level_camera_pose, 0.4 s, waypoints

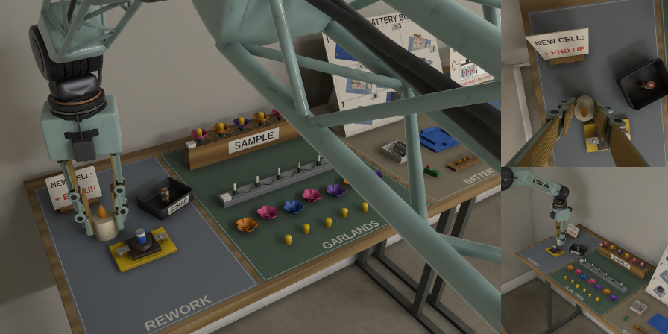R -282 575 687, 0 100 0, 96 0 27, 42. Camera 613, 0 55 84, 100 -1 0
R430644422500600500596500527042

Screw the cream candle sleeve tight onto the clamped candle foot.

R434628419500600500595500531030
